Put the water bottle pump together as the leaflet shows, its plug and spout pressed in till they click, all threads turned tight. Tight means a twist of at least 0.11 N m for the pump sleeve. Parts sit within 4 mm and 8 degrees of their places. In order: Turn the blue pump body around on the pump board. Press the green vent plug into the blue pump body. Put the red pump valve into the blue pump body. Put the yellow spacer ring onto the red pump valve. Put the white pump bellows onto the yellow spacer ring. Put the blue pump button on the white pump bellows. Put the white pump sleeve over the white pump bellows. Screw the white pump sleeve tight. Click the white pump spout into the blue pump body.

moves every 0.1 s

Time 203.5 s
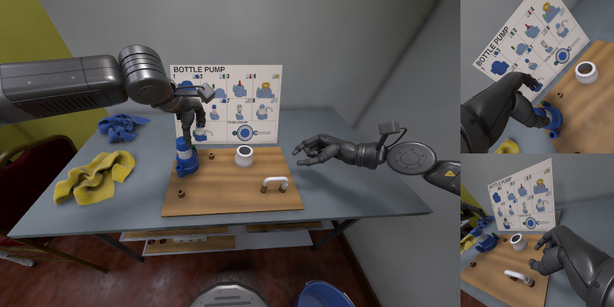C545 R552588332418557496495500600013t515527624i515567626m507544574r490540566l479539560e636554245 L474576347500600500476500403075t515499624i524409625m507408626r490459564l478460558e400528287 E497537

L555518506501479500500r500500502e562494531
L554522506501478500500l501500501e568497528
L552523506500479500500r500501501
L550526505500481499500
L546527505500483499500
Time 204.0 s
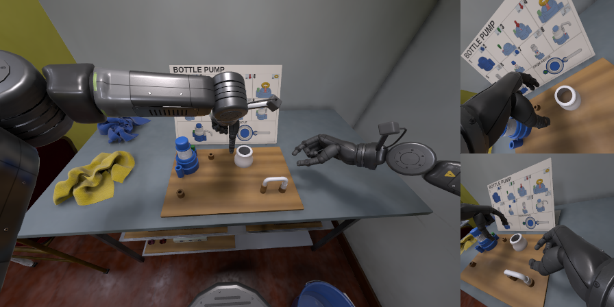C545 R552588332418557496495500600013t515527624i515567626m507544574r490540566l479539560e635554245 L503588350500600500514500401076t515499624i524408625m507408626r490460566l479461559e431528300 E497537

L534525504501488499500
L522521502501492500500
L509512500
L503504499
hold
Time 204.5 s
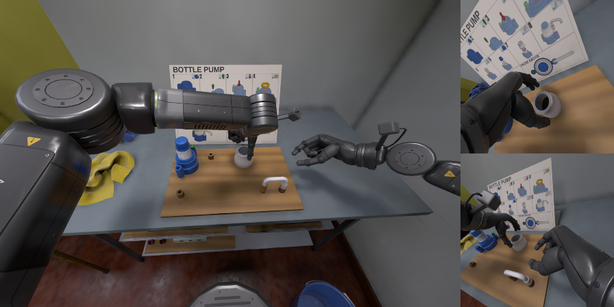C545 R551588332418557496495500600013t515527624i515567626m507544574r490540566l479539560e635554245 L513597352500600500526501403076t515499624i524408625m507408626r490460566l479461559e445534302 E497537

L499499499
hold
L499500499t500495500i500505500m500505500e501497499
L499503499
L499507499500500499500i500505500m500505500
